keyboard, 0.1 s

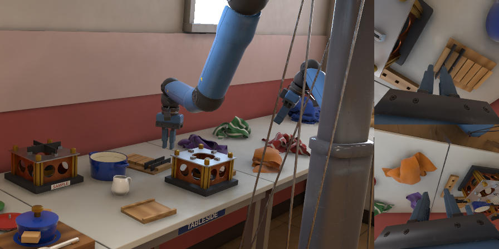R 381 385 1847, -39 91 15, -35 0 -94, 34. L -36 510 1818, 1 100 0, -96 1 27, 17. Base. Camera 613, 2 23 97, 100 -7 0

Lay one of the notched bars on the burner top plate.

L> a6 f14 w3 e4
